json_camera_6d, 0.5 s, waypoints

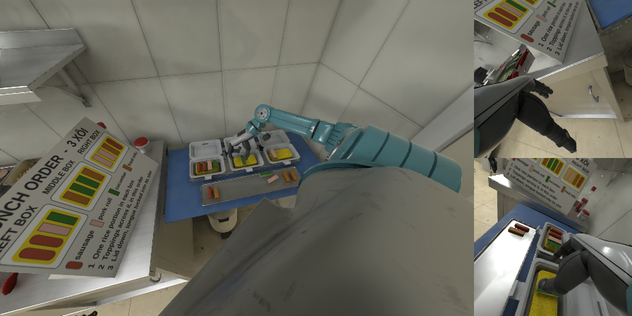R 9 -3 708, 3 80 60, -100 -2 7, 28, tips 15 17 124, 15 77 125, 7 43 74. L -342 447 388, 0 65 76, 74 51 -44, 96, tips 15 12 123, 21 -106 124, 4 -106 125. Base. Head -48 49. Camera 627, 0 -65 -76
{"right": {"position": [0.009, -0.003, 0.708], "rotation": [-0.066, 0.604, -0.794, -0.997, -0.016, 0.071], "gripper": 0.028, "thumb": [0.015, 0.017, 0.124], "index": [0.015, 0.077, 0.125], "middle": [0.007, 0.043, 0.074]}, "left": {"position": [-0.342, 0.447, 0.388], "rotation": [0.673, -0.562, 0.481, 0.740, 0.511, -0.438], "gripper": 0.096, "thumb": [0.015, 0.012, 0.123], "index": [0.021, -0.106, 0.124], "middle": [0.004, -0.106, 0.125]}, "base": [0.000, 0.000, 0.000], "head": [-0.833, 0.862]}

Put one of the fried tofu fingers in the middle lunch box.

{"right": {"position": [-0.046, 0.058, 0.660], "rotation": [-0.680, 0.494, -0.542, -0.733, -0.479, 0.482], "gripper": 0.037, "thumb": [0.015, 0.011, 0.124], "index": [0.015, 0.082, 0.125], "middle": [0.006, 0.043, 0.073]}, "left": {"position": [-0.342, 0.447, 0.389], "rotation": [0.672, -0.562, 0.482, 0.740, 0.510, -0.438], "gripper": 0.096, "thumb": [0.015, 0.012, 0.123], "index": [0.021, -0.106, 0.124], "middle": [0.004, -0.106, 0.125]}, "base": [0.000, 0.000, 0.000], "head": [-0.833, 0.862]}
